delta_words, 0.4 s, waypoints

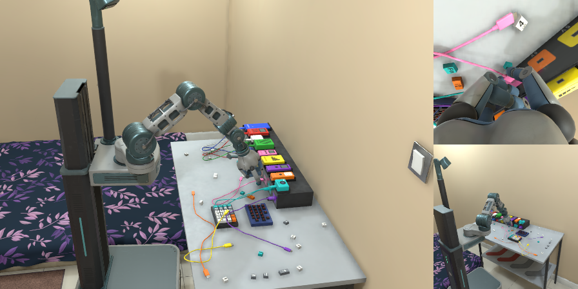R 205 1074 1732, 43 90 9, 88 -44 17, 0, tips 0 21 128, 15 0 161, 0 -19 95, -15 0 161. Base. Camera 1115, 1 46 89, 100 -2 0

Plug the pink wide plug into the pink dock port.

R right 6 away 1 tipaway 0t500506494i482500491m500495503r517500491 B500500500
